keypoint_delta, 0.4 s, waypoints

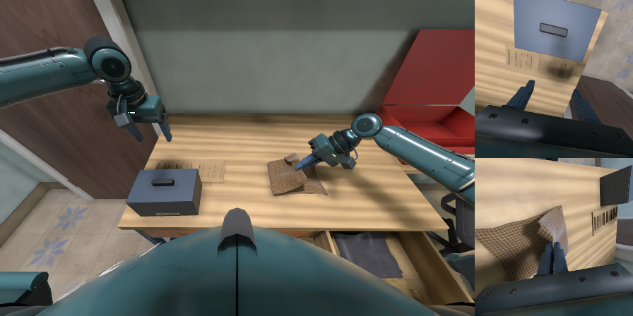R 211 441 347, -61 79 -1, -79 -61 -1, 4. L -239 321 363, 0 99 10, -100 0 0, 73. Base. Head 0 49. Camera 1296, 0 75 66, 100 0 0

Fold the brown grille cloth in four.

R524523501492495499486487499 L500500500 B500500500
